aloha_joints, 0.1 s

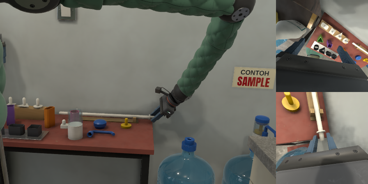R joints 48 92 -93 90 -19 29 39, 545 -749 810, 50 44 -74, 86 -28 42, 30. L joints 86 28 -92 103 85 -87 75, 740 -14 1058, 0 0 -100, 0 -100 0, 110. Torso joints 788. Camera -591 -287 1238, 92 -30 -24, -30 -95 5
[1.494, 0.487, -1.599, 1.789, 1.485, -1.519, 1.307, 1.00, 0.830, 1.607, -1.617, 1.576, -0.338, 0.515, 0.688, 0.28, 0.788]

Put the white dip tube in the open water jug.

[1.493, 0.486, -1.599, 1.788, 1.485, -1.519, 1.306, 1.00, 0.830, 1.605, -1.617, 1.574, -0.339, 0.517, 0.690, 0.00, 0.788]
